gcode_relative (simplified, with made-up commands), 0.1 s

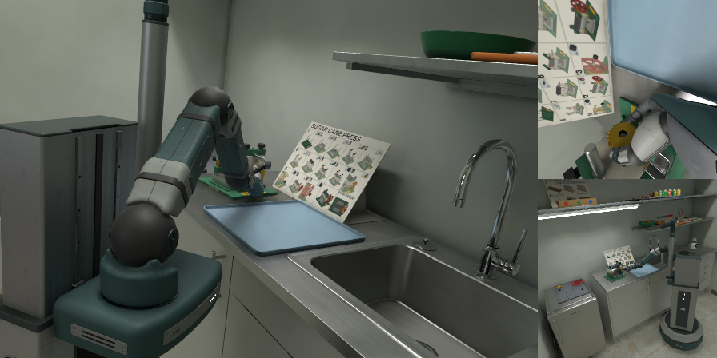R -25 781 1002, -29 91 29, 21 36 -91, 30, tips 15 16 124, 15 77 125, 6 45 63. Base. Camera 485 -623 1371, -31 92 -25, 93 34 12

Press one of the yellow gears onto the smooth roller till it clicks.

G91 G1 X-1.9 Y1.1 Z-0.2 A0.0 B0.0 C0.0 S14.6
